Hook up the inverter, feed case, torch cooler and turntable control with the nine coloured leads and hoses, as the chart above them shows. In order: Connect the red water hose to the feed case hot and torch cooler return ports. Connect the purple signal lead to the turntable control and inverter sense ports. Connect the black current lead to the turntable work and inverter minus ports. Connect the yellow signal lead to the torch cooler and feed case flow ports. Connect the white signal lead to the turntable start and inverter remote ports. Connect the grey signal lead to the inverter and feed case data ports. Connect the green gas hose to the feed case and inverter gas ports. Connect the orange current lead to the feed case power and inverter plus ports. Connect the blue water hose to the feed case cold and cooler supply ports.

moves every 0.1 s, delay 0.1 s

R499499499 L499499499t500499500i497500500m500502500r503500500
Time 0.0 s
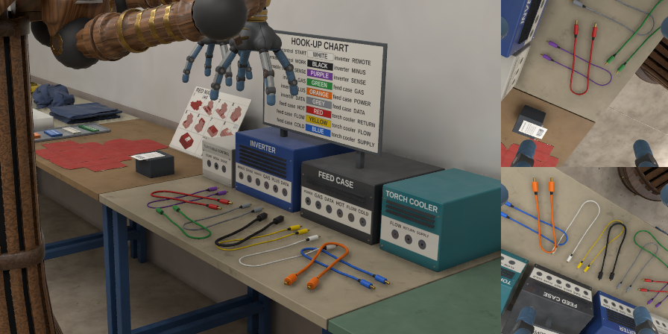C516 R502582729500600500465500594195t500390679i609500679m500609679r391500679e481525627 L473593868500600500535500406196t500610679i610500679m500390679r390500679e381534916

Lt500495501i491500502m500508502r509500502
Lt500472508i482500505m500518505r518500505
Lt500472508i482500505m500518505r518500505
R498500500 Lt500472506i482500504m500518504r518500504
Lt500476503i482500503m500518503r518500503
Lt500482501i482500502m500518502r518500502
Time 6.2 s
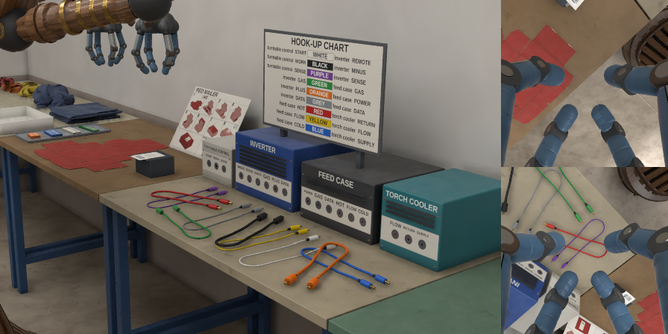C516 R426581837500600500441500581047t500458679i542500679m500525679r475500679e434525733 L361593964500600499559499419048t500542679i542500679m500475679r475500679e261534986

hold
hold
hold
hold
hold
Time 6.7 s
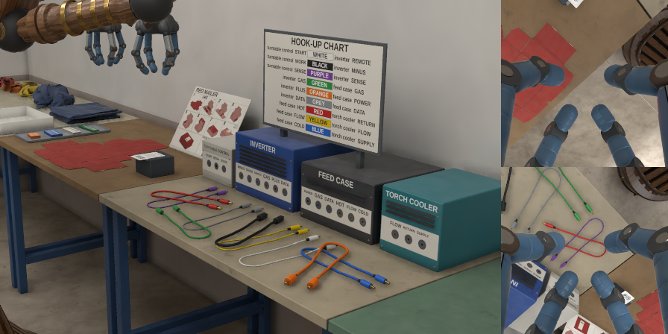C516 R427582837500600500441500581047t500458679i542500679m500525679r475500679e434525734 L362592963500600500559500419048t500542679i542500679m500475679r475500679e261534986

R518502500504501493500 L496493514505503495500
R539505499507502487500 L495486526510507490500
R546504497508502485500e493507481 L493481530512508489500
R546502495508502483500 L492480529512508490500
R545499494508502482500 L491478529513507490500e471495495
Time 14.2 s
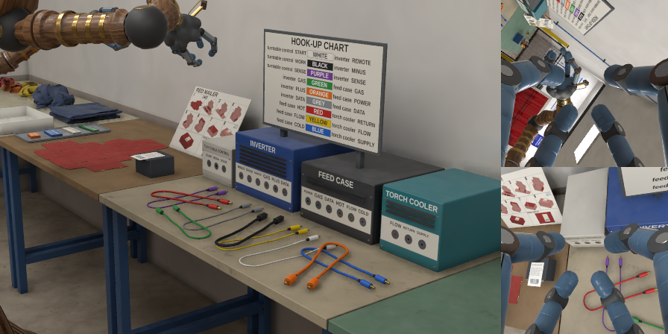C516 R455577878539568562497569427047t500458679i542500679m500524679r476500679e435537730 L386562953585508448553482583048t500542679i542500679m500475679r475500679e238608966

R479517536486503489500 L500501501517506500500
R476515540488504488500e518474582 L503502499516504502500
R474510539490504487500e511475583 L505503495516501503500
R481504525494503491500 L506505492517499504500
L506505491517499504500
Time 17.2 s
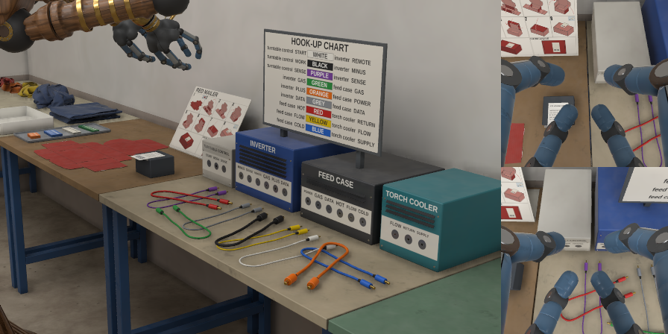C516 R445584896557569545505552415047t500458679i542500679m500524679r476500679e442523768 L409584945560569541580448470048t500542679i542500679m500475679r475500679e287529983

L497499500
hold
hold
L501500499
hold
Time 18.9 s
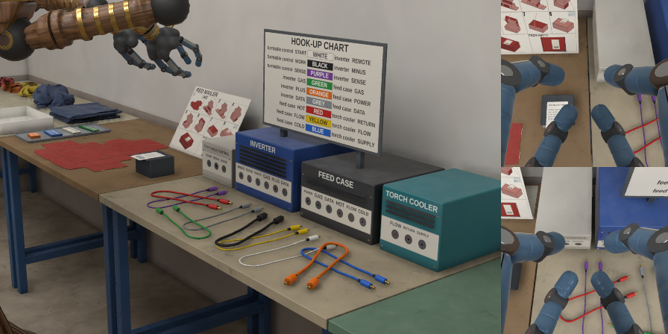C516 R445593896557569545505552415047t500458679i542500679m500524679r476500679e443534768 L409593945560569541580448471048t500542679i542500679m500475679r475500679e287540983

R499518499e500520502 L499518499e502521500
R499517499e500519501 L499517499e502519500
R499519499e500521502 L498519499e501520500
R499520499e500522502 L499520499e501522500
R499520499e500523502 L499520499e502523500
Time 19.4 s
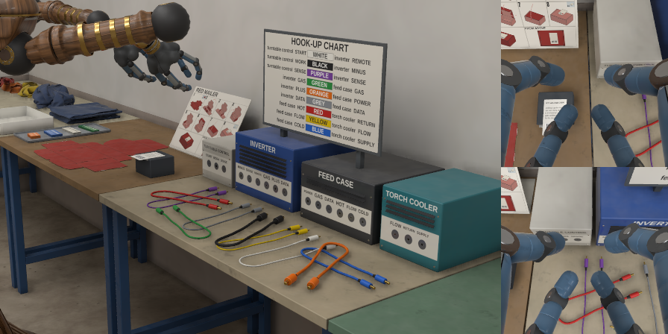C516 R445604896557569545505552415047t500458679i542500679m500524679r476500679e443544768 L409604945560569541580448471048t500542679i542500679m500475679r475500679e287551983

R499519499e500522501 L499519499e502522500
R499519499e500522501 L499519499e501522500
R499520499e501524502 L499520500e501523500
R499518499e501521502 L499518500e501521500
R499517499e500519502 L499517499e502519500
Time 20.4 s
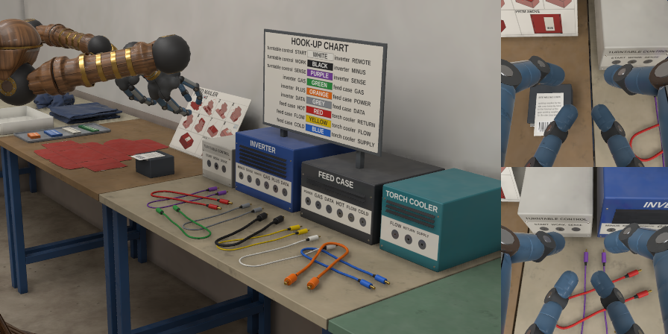C516 R445625896557569545505552415047t500458679i542500679m500524679r476500679e443566768 L409625945560569541580448471048t500542679i542500679m500475679r475500679e287572983

R499520499e500523501 L499520500e501523500
R499522499e501525502 L499522499e501524500
R499520499e501523502 L499520499e502522500
R499517499e500519502 L499517499e502519500
R499516499e500519502 L499516499e501519500
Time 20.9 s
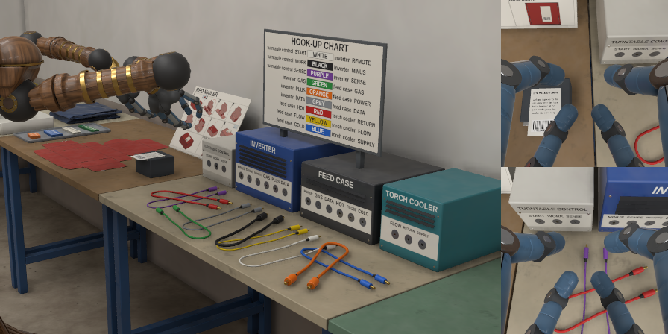C516 R445637896557569545505552415047t500458679i542500679m500524679r476500679e443577768 L409637945560569541580448471048t500542679i542500679m500475679r475500679e287583983

R499518499e500521502 L499518499e501520500
R499517500e500520501 L499517500e501520500
R499514500e500518501 L499514500e501518499
R499508499e500513501 L499508499e501513499
R499503499 L499503499
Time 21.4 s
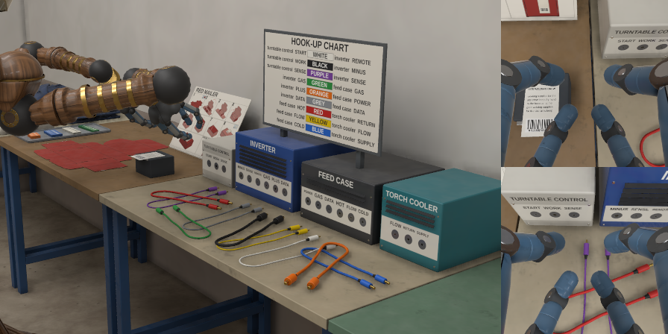C516 R445646896557569545505552415047t500458679i542500679m500524679r476500679e442586768 L409646945560569541580448471048t500542679i542500679m500475679r475500679e287592983

hold
hold
hold
hold
R500503496499504501500 L502502496500504500500
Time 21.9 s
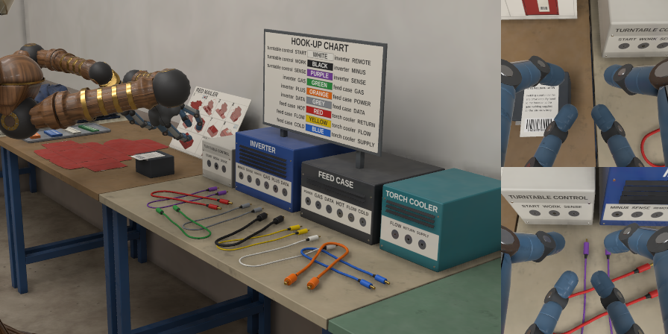C516 R445646896557569545505552415047t500458679i542500679m500524679r476500679e443586768 L409646945560569541580448471048t500542679i542500679m500475679r475500679e287592983

R501506493499508502500 L505504493500508501500
R502508492499511502500 L508507491500511501500
R503510490498513502500 L509508490499513502500
R504512488498515503500 L511510488499515502500
R505513487498517503500 L512511486499517502500
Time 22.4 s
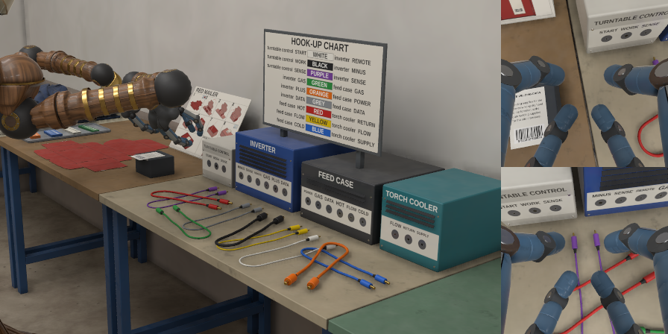C516 R447651891562573531484550415047t500458679i542500679m500524679r476500679e443587774 L414650940565571527574450454048t500542679i542500679m500475679r475500679e286595983

R505514487498518504500 L513512485499518502500
R505515487498518504500 L514512485499519502500
R506515486498518504500 L514512485499519502500
R506515486498519504500 L514512485499518502500
R506515486499518504500 L514511485500518502500
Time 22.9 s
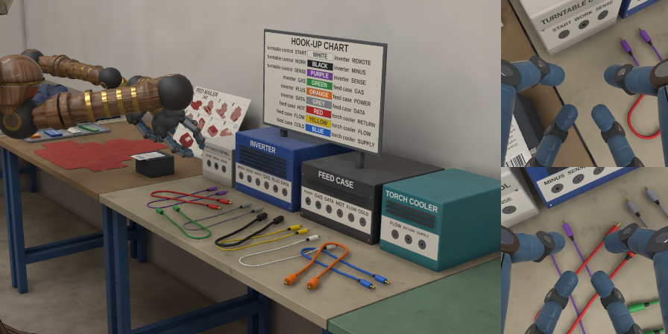C516 R450660883562578507452545424047t500458679i542500679m500524679r476500679e444592781 L422657931567574504557453432048t500542679i542500679m500475679r475500679e287598983

R506516486499518504500e499501512 L514511485500518502500
R506516486499518504500e498491511 L514512485500518503500
R505515487500518504500e497488511 L514513485500518503500
R506516486501518504500e498492508 L515512485500518502500
R507517485501518504500e500503505 L515512484500518501500
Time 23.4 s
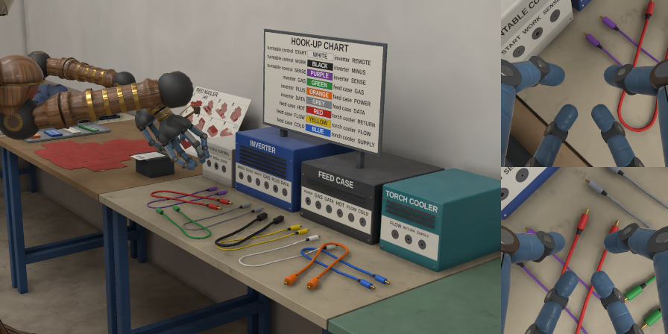C516 R454669875555583487427540445047t500458679i542500679m500524679r476500679e443589786 L430665922561577483533456417048t500542679i542500679m500475679r475500679e295600982

R507518485501518504500 L515513485500518502500
R506521486501517504500 L515515485501518502500
R506523487501515504500 L514515486501516502500
R505523489501512503500 L511515489501513501500
R502514494501507501500 L505509493501508501500
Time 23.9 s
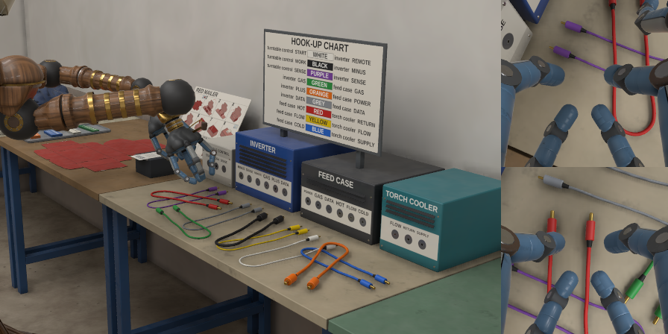C516 R457681868543587474411535471047t500458679i542500679m500524679r476500679e444597785 L438673915550580467507458410048t500542679i542500679m500475679r475500679e306609978

hold
R498499499500500500500
hold
hold
hold
R499499500
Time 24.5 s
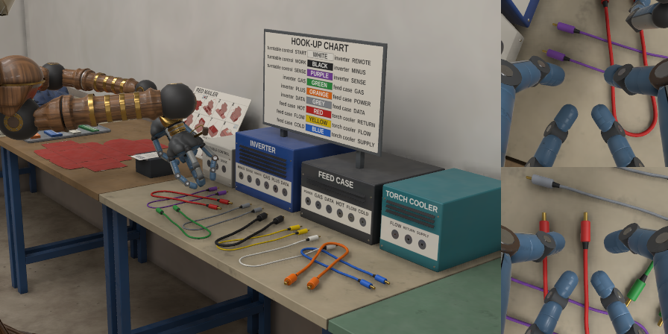C516 R457683867542587473410535473047t500458679i542500679m500524679r476500679e444598785 L438674914549580466505458409048t500542679i542500679m500475679r475500679e307610977

L500499501
hold
L499499500
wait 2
R507507494500498499500
R515515489500496499500
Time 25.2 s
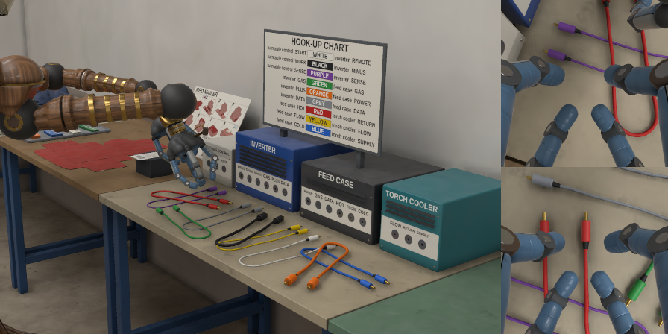C516 R458683867542587474411535472047t500458679i542500679m500524679r476500679e445599784 L439674914549580466505458409048t500542679i542500679m500475679r475500679e307610977

R519522486500496499500
R517525487500496499500
R510526492500497499500
R502523497
R499518500
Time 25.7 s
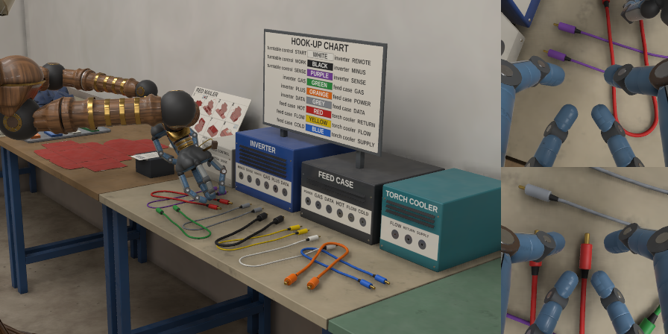C516 R466696861545586476413536466047t500458679i542500679m500524679r476500679e445605780 L439674914549580466505458409048t500542679i542500679m500475679r475500679e307610977

R499513500
R499507500m499501500
Rm496505502r494502502
Rm493509503r490505503
R500504498m490513505r486507505
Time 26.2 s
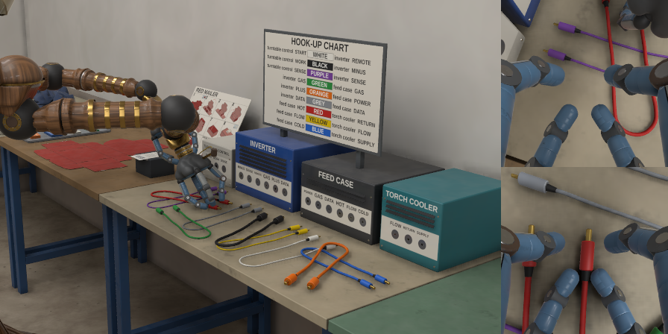C516 R465700862546586476413537466043t500458679i542500679m503521677r479498677e445607780 L438674914549580466505458409048t500542679i542500679m500475679r475500679e307610977

Rt500512500i493500501m493492500r507505500
Rt500512501m496489496r511503496
Rt500513500i493500501m497490496r511503496
Rt500509499i493500501m497498499r503503499
Ri492500500m495500501r499504501
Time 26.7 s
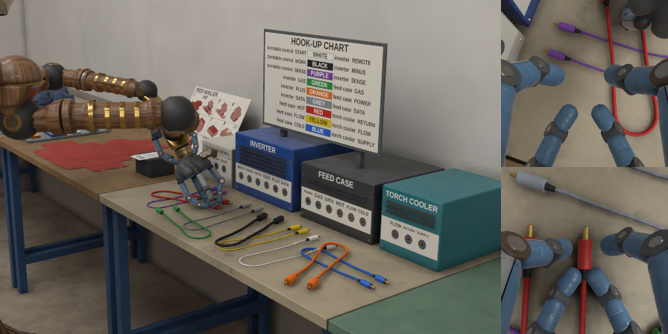C516 R466701862545586476413536466024t500471680i536500680m502515675r485498675e445607780 L439674915549580466505458409048t500542679i542500679m500475679r475500679e307610977

Ri490500499r498504502
Rm496500502r498504502
hold
hold
hold
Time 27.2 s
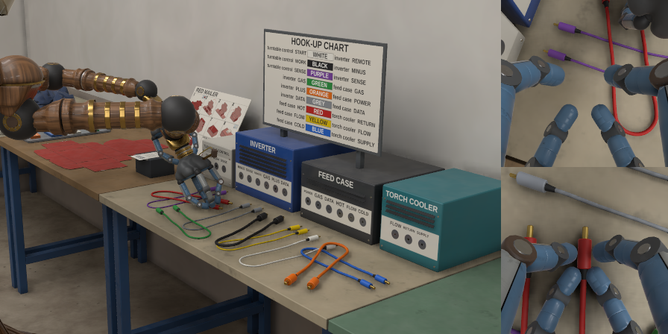C516 R465700862546586476413537466020t500475679i525500679m502514677r484497676e445607780 L438674914549580466505458409048t500542679i542500679m500475679r475500679e307610977

Rt500505501i495500500m498485491r515503491
hold
Rt500504500
Rm495489494r510507494
Rt500502499m494490494
Rt500503498i498500499m495489493
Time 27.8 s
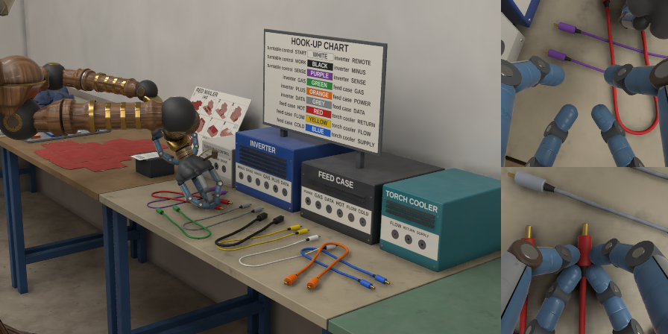C516 R466701861545586476413536466012t500479679i521500679m505511675r488494674e445607780 L439674914549580466505458409048t500542679i542500679m500475679r475500679e307610977

Rt500504498
Rt500505498i497500499m496489493
hold
hold
hold
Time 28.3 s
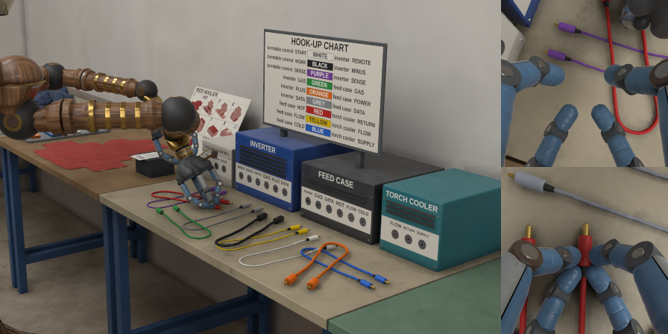C516 R466701861545586476413537466010t500481679i520500679m505511674r488494674e445607780 L439674914549580466505458409048t500542679i542500679m500475679r475500679e307610977

hold
R499499500
hold
R499498500
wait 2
R498493500 L499499499499500499500
R497486499
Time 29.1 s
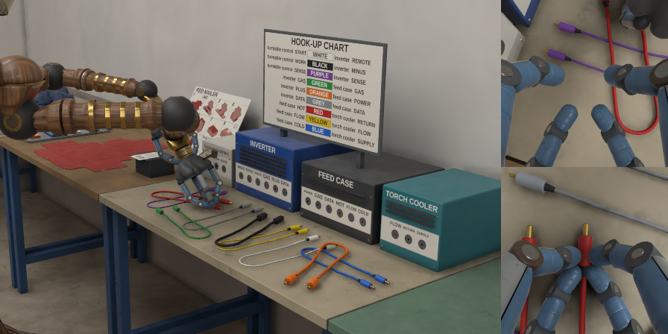C516 R466700862545586476413537466010t500481679i520500679m505511674r488494674e445606780 L439674914549580465505458410048t500542679i542500679m500475679r475500679e307610978

R495480498500501500500 L498494495
R492475495500502500500 L499488489500499500500
R487471489500504500500 L507486481
R482470483499507500500 L516489474500499500500
R478474477499509500500e498478492 L525493467500499500500
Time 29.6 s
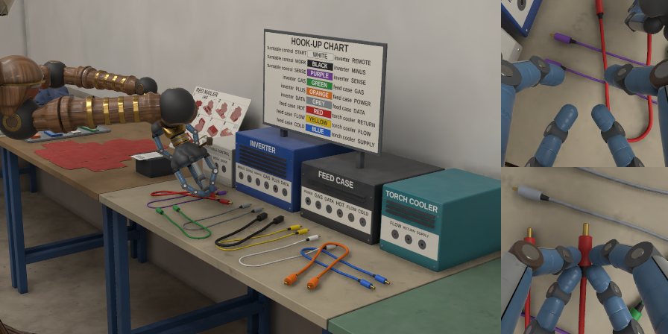C516 R460686857544586473411537472010t500481679i520500679m505511674r488495674e445599776 L442669907550580465506457410048t500542679i542500679m500475679r475500679e312607975

R476478473500510500500e496470492 L531497464
R478484473499510501500e496472491 L534501463500498499500
R481490476499508501500e494472497 L535504464
R488495486499505501500e496481500 L534511465500498499500
Re499495502 L530518468
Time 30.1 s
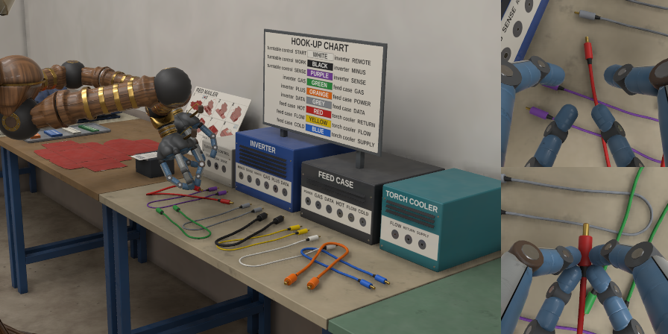C516 R450679845540586468408537484010t500481679i520500679m505511675r488495674e442584772 L461671887550580466509457410048t500542679i542500679m500475679r475500679e334607961

L522526477
L513529487501499499500
L504519496
hold
hold
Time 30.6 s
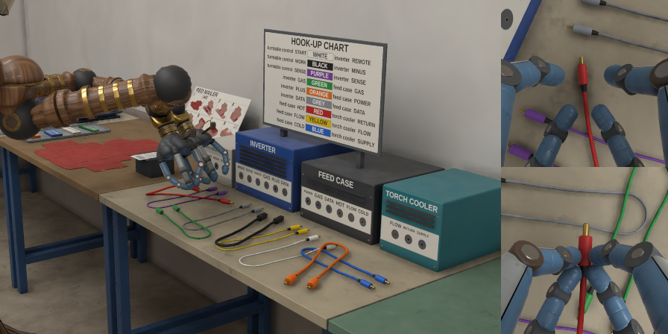C516 R450679845539586467408536485010t500481679i520500679m505511675r488495674e442584772 L468682880551580468509458410048t500542679i542500679m500475679r475500679e341612954

R498499500 L498499500
hold
hold
hold
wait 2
L508511493499496500500
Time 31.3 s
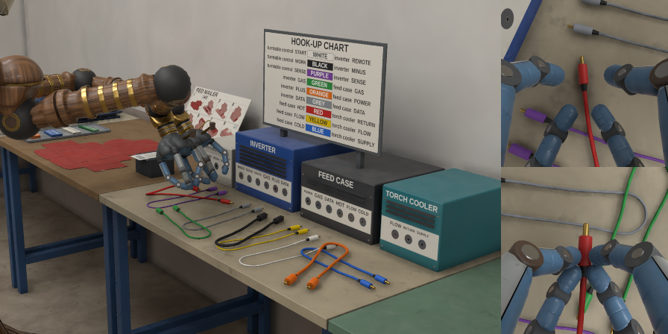C516 R450679845539586467408536485010t500481679i520500679m505511675r488495674e442584772 L468682880551580468509458410048t500542679i542500679m500475679r475500679e341612954

L518524488499493500500
L517533489500494500500
L510533494501496500500
L503528497
L499520499
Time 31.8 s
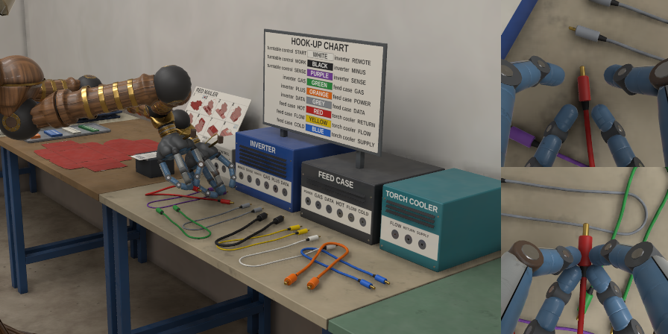C516 R450679845539586467408536485010t500481679i520500679m505511675r488495674e442584772 L475696876553580472517457411048t500542679i542500679m500475679r475500679e348620946

L498511500
Lm499498501
Lm497495503r495496503
Lm495492504r493494504
Lt500487500i493500502m496507500r507495500
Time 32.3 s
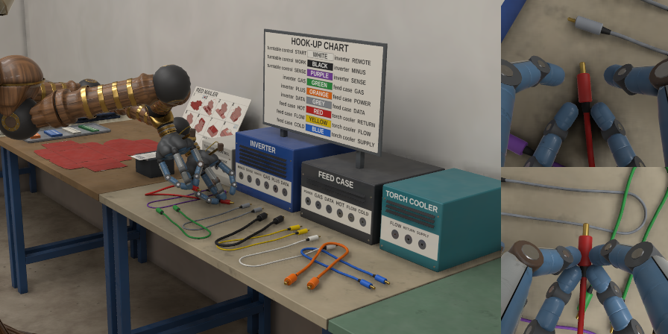C516 R450679845539586467408536485010t500481679i520500679m505511675r488495674e442584772 L474699876553580472517457411045t500542679i542500679m502478678r478502678e348621946

Lt500489502i493500501m497514493r514496493
Lt500488501i493500501m496515491r515496491
Lt500489499i493500501m497507495r507497495
L499499500i493500501m494505497r505494497
Li491500500r506494497
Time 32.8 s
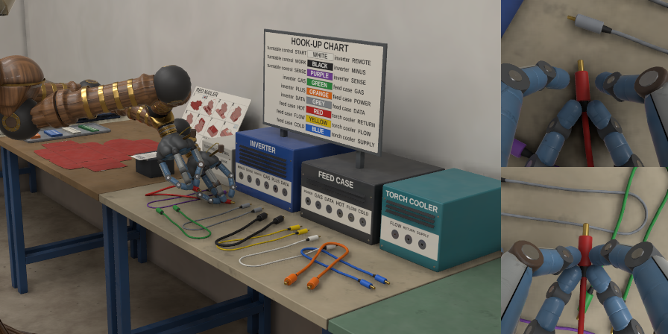C516 R450679845539586467408536485010t500481679i520500679m505511675r488495674e442584772 L475701876553580472517458411022t500526680i534500681m503485675r485502674e348621946

Li489500498m494506497r508495496
hold
hold
hold
Lt500497500i497500500m497513493r513498493
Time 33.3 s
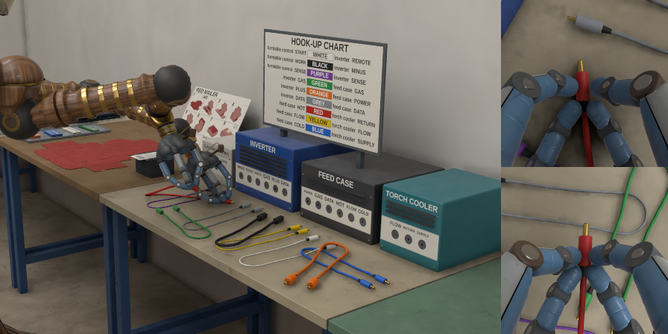C516 R450679845539586467408536485010t500481679i520500679m505511675r488495674e442584772 L475701876553580472517457411019t500523679i523500679m502484675r485502675e348621946

Lr514498492
Lr513497493
Li498500499m494509495r510495494
Li496500498r509494495
Li495500498
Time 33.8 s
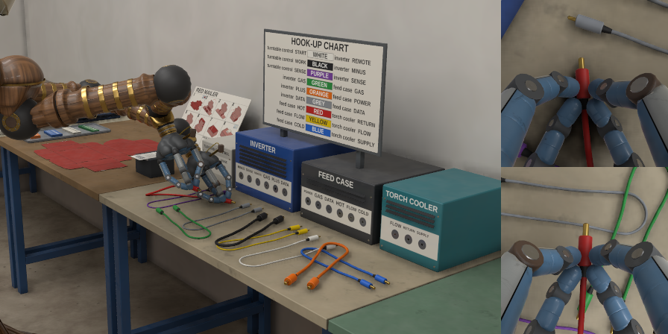C516 R450679845539586467408536485010t500481679i520500679m505511675r488495674e442584772 L475701876553580472517457411013t500520679i521500679m505488674r488504674e348621946

hold
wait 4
L498498500
hold
hold
hold
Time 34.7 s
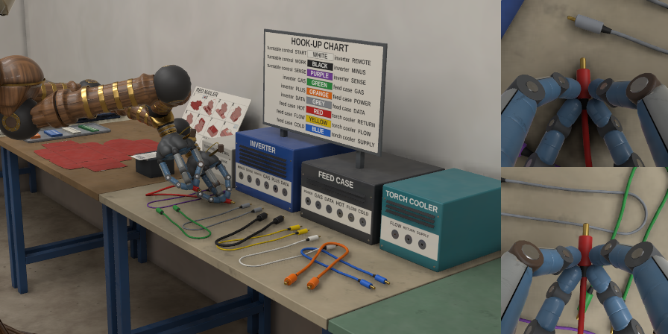C516 R450679845539586467408536485010t500481679i520500679m505511675r488495674e442584772 L474700876553580472517457411013t500520679i520500679m505488674r488504674e348621946

R498491500500500499500 L498491501
R498482500 L497482501
R498472500 L496471501
R499466500 L496464501
R499458499 L496456502
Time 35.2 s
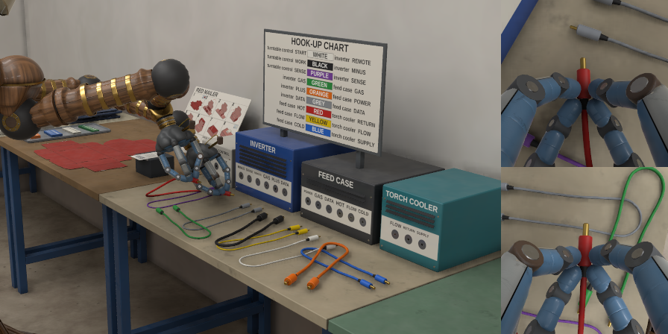C516 R450669845540586467408537485010t500481679i520500679m505511675r488495674e440577770 L474690876553580472517457411013t500520679i519500679m505488674r488504674e347615948

R500451499500499500500 L496449502
R500448499500497499500 L496447501
R501450497499495499500 L497447500
R504460494499491499500 L498446500
R507471491498488498500 L499446501499499500500
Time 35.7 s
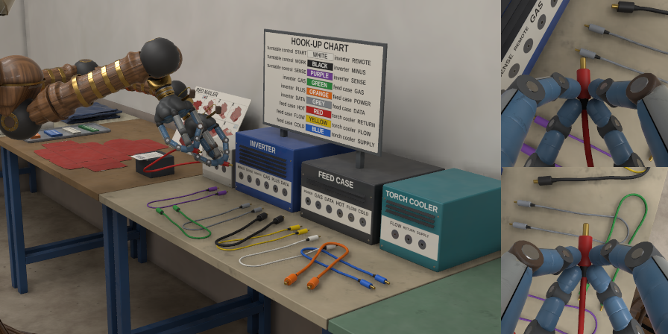C516 R451643843544585470410538477010t500481679i520500679m505511675r488495674e434562763 L473661877553580472517457411013t500520679i519500679m505488674r488504674e345600950

R508482490498485498500 L498447501499497500500
R509489490498483498500e500509474 L496450501500494499500
R510492490499483497500e504522471 L492463502500490498500
R511493491500483497500e500518471 L489477503499485498500
R511493492499483497500e495508471 L488487504499483497500e492475500
